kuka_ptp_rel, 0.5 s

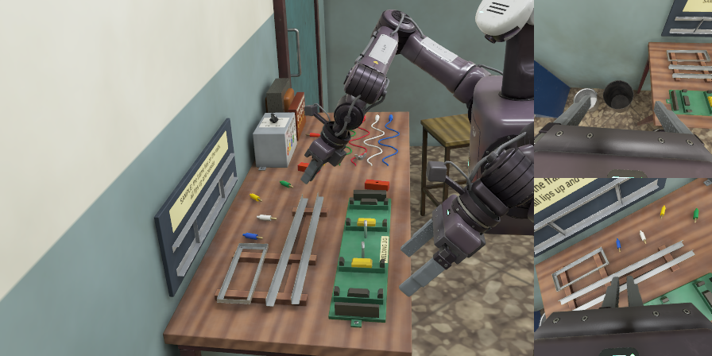R joints 123 23 -105 113 -81 -5 20, 509 -74 202, 52 -9 -85, -35 -93 -12, 13. L joints 100 140 -43 144 -83 30 -77, 266 438 302, 68 5 -73, -1 -100 -8, 110. Torso joints 693. Base. Camera 274 1242 854, 23 -87 -44, -97 -21 -9

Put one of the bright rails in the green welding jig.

R: PTP_REL {A1 3.86, A2 -8.64, A3 -13.90, A4 -10.60, A5 10.86, A6 17.27, A7 23.63}
L: PTP_REL {A1 0.18, A2 0.15, A3 -0.34, A4 0.21, A5 0.12, A6 -0.18, A7 -0.03}
SET_torso({t1 1.6})
